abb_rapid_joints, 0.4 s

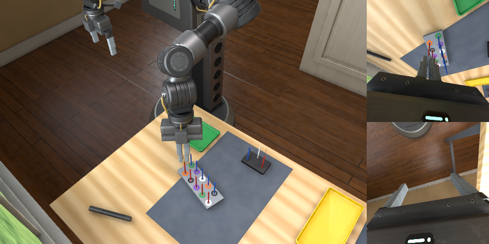R joints 135 -16 -121 77 -54 51 -172, 492 84 194, 0 0 -100, 0 100 0, 110. L joints -51 132 29 74 -60 15 159, 586 610 98, 21 23 -95, -73 68 0, 7. Torso joints 611. Camera 901 1006 812, -42 -52 -74, -73 68 -5
T_ROB_R: MoveAbsJ [134.7,-16.3,-120.9,76.9,-54.2,51.1,-172.0], vmax, fine, tool0;
T_ROB_R: g_MoveTo 110.0;
T_ROB_L: MoveAbsJ [-51.0,132.3,29.0,74.4,-60.5,15.5,159.4], vmax, fine, tool0;
T_ROB_L: g_MoveTo 6.8;
Set_torso [610.5];

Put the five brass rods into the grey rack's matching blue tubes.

T_ROB_R: MoveAbsJ [134.6,-16.4,-120.9,76.8,-54.2,51.1,-172.0], vmax, fine, tool0;
T_ROB_L: MoveAbsJ [-50.9,132.3,28.9,74.4,-60.5,15.5,159.2], vmax, fine, tool0;
T_ROB_L: g_MoveTo 3.8;
